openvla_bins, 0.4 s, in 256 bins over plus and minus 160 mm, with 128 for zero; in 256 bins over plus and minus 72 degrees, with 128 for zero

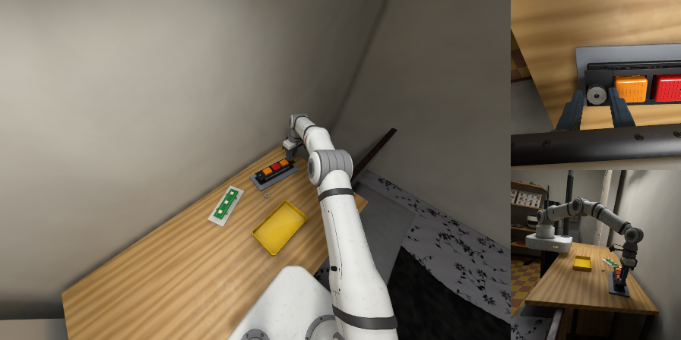R 195 -74 936, 0 65 76, -81 45 -38, 32. Base. Head 45 50. Camera 1633, 0 -64 -77

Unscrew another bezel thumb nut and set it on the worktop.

128 128 128 128 183 192 75 128 128 128 128 128
